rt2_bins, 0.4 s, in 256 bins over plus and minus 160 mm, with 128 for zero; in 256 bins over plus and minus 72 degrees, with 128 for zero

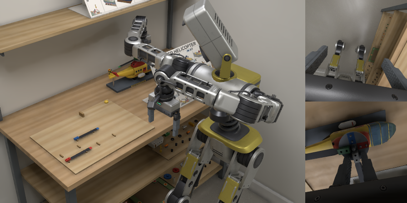R -165 -701 159, -2 -1 -100, -100 8 2, 21. L 403 2 322, 0 0 -100, 0 -100 0, 110. Base. Camera 1305 817 1200, -61 -59 -54, -70 71 2

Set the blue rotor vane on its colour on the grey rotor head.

0 144 133 146 128 128 123 206 128 128 128 128 128 128 0 128 128 128
